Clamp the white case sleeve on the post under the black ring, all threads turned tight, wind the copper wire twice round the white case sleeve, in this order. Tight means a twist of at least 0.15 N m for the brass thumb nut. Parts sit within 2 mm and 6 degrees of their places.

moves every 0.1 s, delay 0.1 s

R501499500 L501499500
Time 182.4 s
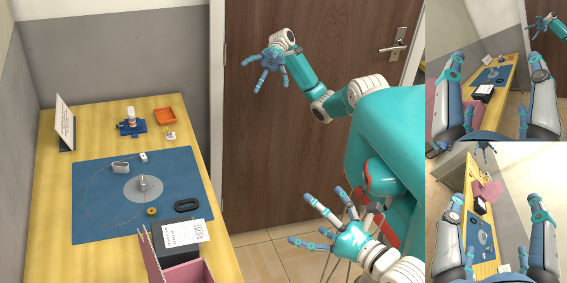C539 R542679557465507406411465530126t500427623i572500623m500572623r428500623e603730586 L555679410439506579571459558126t500573623i573500623m500427623r427500623e617739352

R501496500e497500498 L501496500e503496495
R501490500e491496494 L500490500e506485487
R500483500e488490492 L500483500e508475483
R500477500e487484493 L501476500e507469483
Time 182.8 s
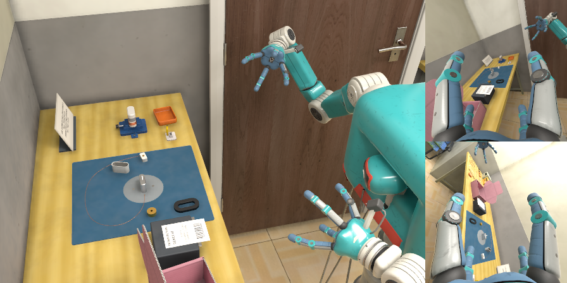C539 R542676557465507406411465530126t500427623i572500623m500572623r428500623e601729585 L555676410439506579571459558126t500573623i573500623m500427623r427500623e618736349

R501472500e487480495 L501472500e504466483
R501474500e491480496 L501475500e504470488
R500478500e494481497 L500478500e505473491
R500479500e495482496 L500478501e505474492
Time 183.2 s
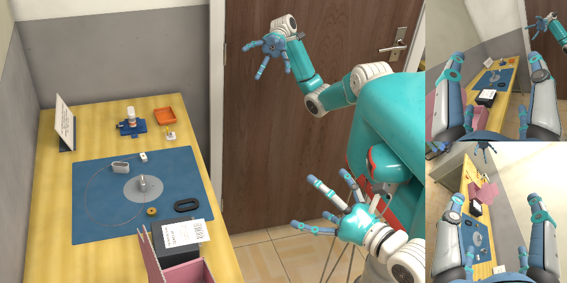C539 R542666557465507406411465530126t500427623i572500623m500572623r428500623e596721583 L555665410439506579571459558126t500573623i573500623m500427623r427500623e620722342

R500479500e495481496 L501479501e505474493
R501479500e495481496 L501479500e506474493
R501480500e496482495 L501480500e507474492
R500485500e497485493 L500485500e510477493
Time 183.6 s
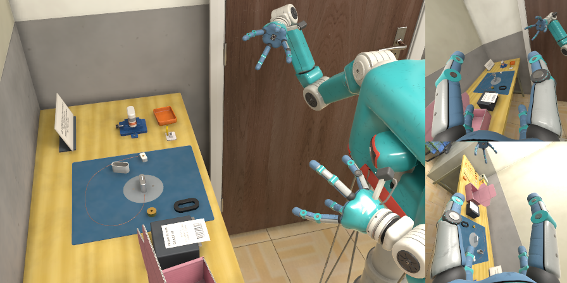C539 R542657557465507406411465530126t500427623i572500623m500572623r428500623e594713581 L555656410439506579571459558126t500573623i573500623m500427623r427500623e622711339

R500493500e497493494 L500493500e508486494
Le504495496
hold
hold
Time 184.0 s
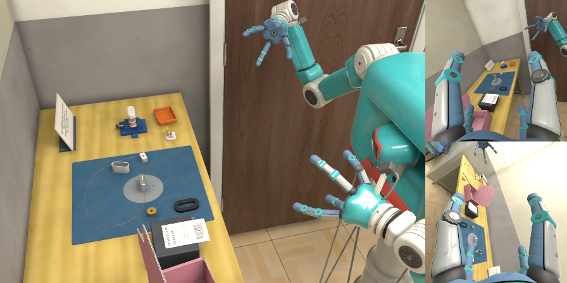C539 R541654557465507407411465530126t500427623i572500623m500572623r428500623e593709579 L555654410439506579571459558126t500573623i573500623m500427623r427500623e625704336

hold
hold
B507500507
B519500521
R496499498 L496500498 B532501539
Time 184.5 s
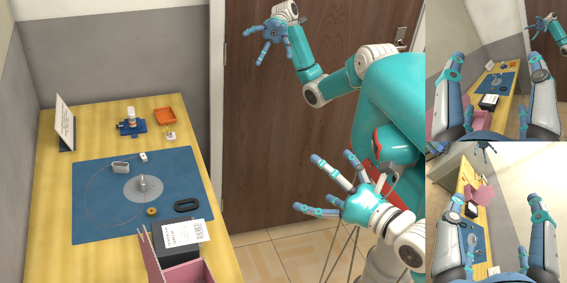C539 R540654556466507406411465530126t500427623i572500623m500572623r428500623e587709577 L555653409438506579570460558126t500573623i573500623m500427623r427500623e624704335

B544501554
R497499498 B553501564
L501499501 B558503572
R498499498500499500500 B559504573
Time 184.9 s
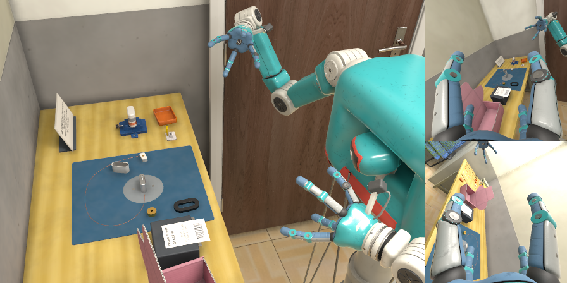C539 R511654537478507403408465518126t500427623i572500623m500572623r428500623e559709566 L545654394429506570562459567126t500573623i573500623m500427623r427500623e624704330

B556505569
B550506557
R502499502 B540507535
B527509512
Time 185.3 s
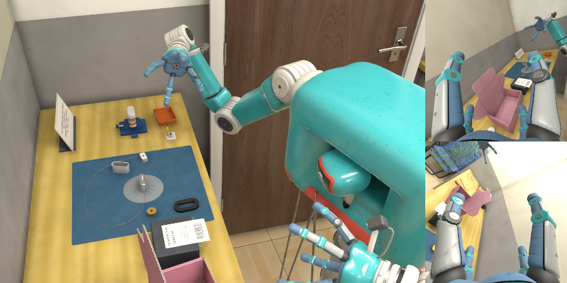C539 R473654500502507400406465496126t500427623i572500623m500572623r428500623e512709539 L538654368415507552546459579126t500573623i573500623m500427623r427500623e630704324

R504498504500501500500 L502497502 B513510492
hold
hold
hold
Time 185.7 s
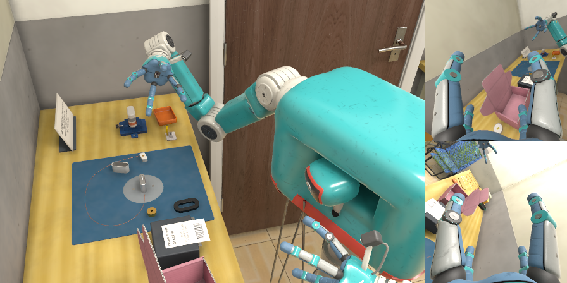C539 R466654494503507400406465495126t500427623i572500623m500572623r428500623e505709534 L534654363414506551544459580126t500573623i573500623m500427623r427500623e627704321

hold
hold
hold
hold
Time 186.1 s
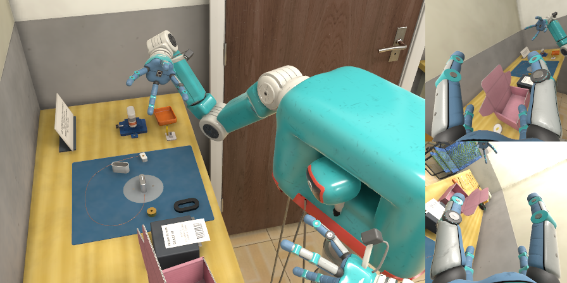C539 R467654494503507400406465495126t500427623i572500623m500572623r428500623e506709534 L534654363414506551544459580126t500573623i573500623m500427623r427500623e627704321

hold
hold
R497504500503501500500t500503500i497500500m500497500r503500500e505498508 B500500500
R493510499506503501500t500512500i489500500m500489500r511500500e510495516
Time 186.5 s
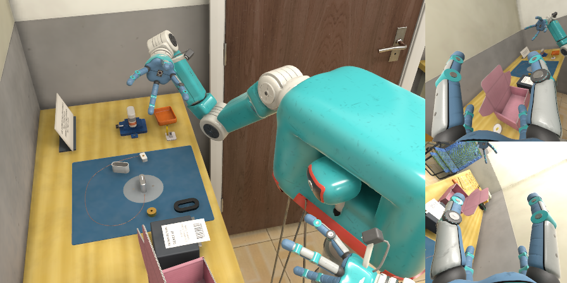C539 R467654494503507400406465495126t500427623i572500623m500572623r428500623e506709534 L535654363414506551544459580126t500573623i573500623m500427623r427500623e627704321

R488517500510504502500i488500500m500488500r512500500e508494514
R481524499514506502500t500510499i489500499m500490499r510500499
R477529499516507501500t500507499i490500499m500490499r510500499
R479529501517507502500t500506500i489500500m500489500r511500500
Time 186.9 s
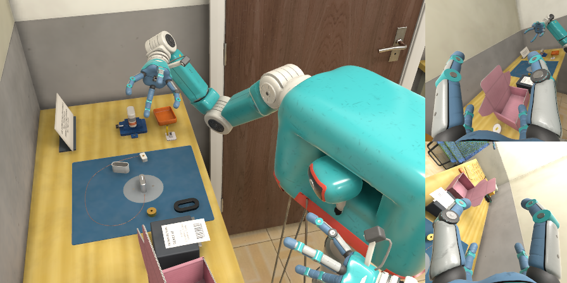C539 R460664494495524403407464496105t500441623i558500623m500559623r441500623e509706541 L535654363414506551544459580126t500573623i573500623m500427623r427500623e627704321

R480528504517507502500t500505500i488500500m500488500r512500500e506489517
R479529506517507502500t500505500i489500500m500489500r511500500e508486521
R478528508517507502500t500507500i495500500m500495500r505500500
R479527509517508502500t500508500i496500500m500496500r504500500
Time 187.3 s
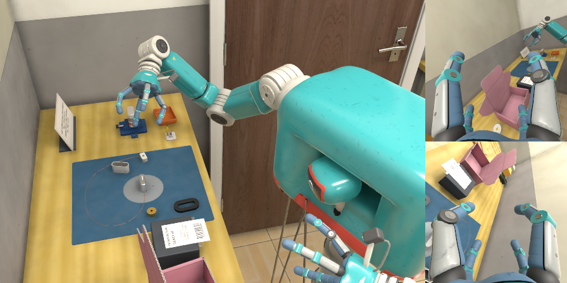C539 R450678495485548413407462496085t500448623i545500623m500546623r454500623e511701547 L535654364414506551544459580126t500573623i573500623m500427623r427500623e627704321

R480526510518508501500t500505500i499500500m500499500r501500500
R481525511518507501500t500505500i485500498m500485498r515500498
R481524513517507501500t500502500i499500500m500498500r502500500
R482523514517507501500t500509499i489500498m500489498r511500498
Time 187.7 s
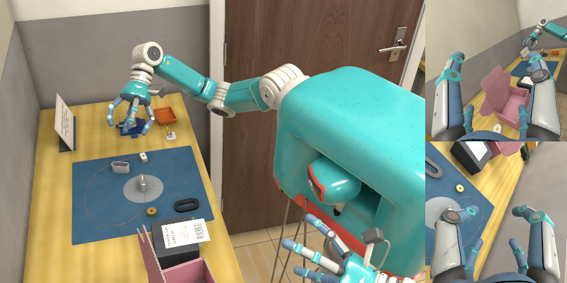C539 R440690500475568431408462496070t500455623i538500623m500538623r462500623e510697550 L535654363414506551544459580126t500573623i573500623m500427623r427500623e627704321

R484522515518507500500t500502500i505500501m500505501r495500501
R485521516518508500500
R486521517517508499500i507500501
R487521517517507498500
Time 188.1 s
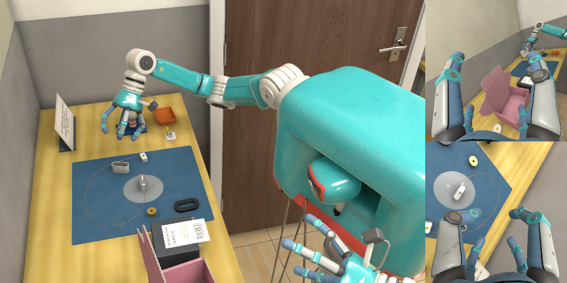C539 R433699506469582452407462496067t500459623i539500623m500539623r461500623e509693552 L535654363414506551544459580126t500573623i573500623m500427623r427500623e627704321

R489521517517507497500e493491501
R491521517516507496500
R493522516515508494500
R494523515515508492500
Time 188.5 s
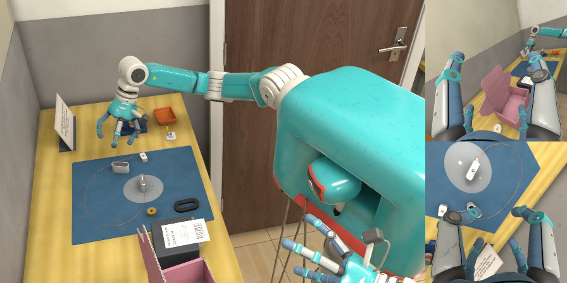C539 R428711515470593480405469498071t500458623i543500623m500542623r458500623e505688553 L535654363414506551544459580126t500573623i573500623m500427623r427500623e627704321

R497526512513507489500
R498527509509507487500e483487494
R500525505505507486500e483490492
R501521502502506487500
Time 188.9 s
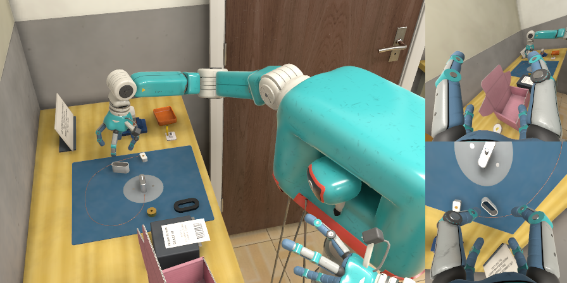C539 R426723521485599499401486505071t500458623i543500623m500542623r458500623e498683550 L535654363414506551544459580126t500573623i573500623m500427623r427500623e627704321

R501516500500504490500
R500510499500502494500
R501505499500501497500
R501502500499500498500
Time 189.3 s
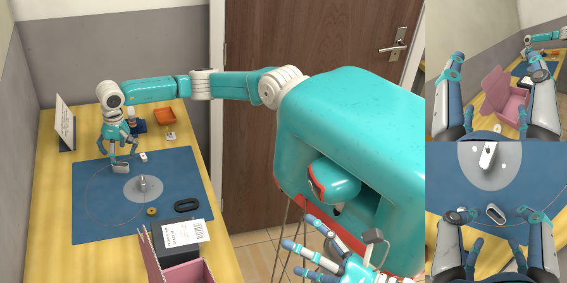C539 R427730521499600501401499510071t500458623i543500623m500542623r458500623e494684547 L535654363414506551544459580126t500573623i573500623m500427623r427500623e627704321

R500500500499500499500
hold
hold
hold
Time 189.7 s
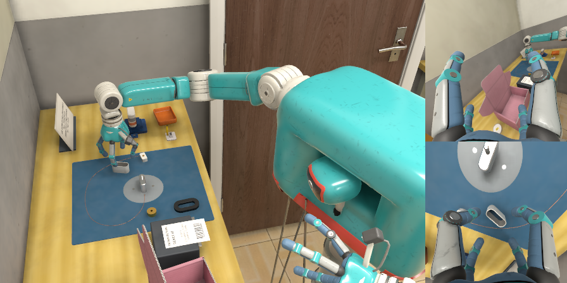C539 R427730520500600500401500510071t500458623i543500623m500542623r458500623e494684546 L535654363414506551544459580126t500573623i573500623m500427623r427500623e627704321

hold
hold
R501498501
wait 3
R500505500t500502500i497500500m500496500r504500500
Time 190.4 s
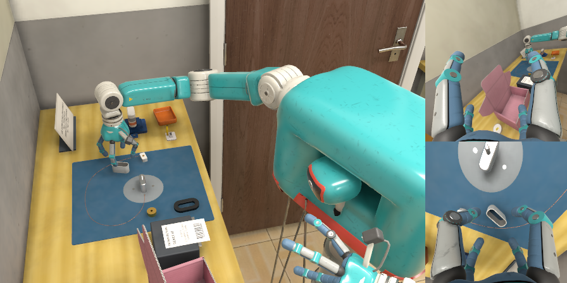C539 R427730521500600500401500510071t500458623i543500623m500542623r458500623e494684547 L535654363414506551544459580126t500573623i573500623m500427623r427500623e627704321

R500512501500501501500t500509499i487500498m500487498r513500498
R500518501t500503499i495500499m500495499r505500499
R500520501t500500501i501500500m500502500r498500500
R500517500500500501500t500497501
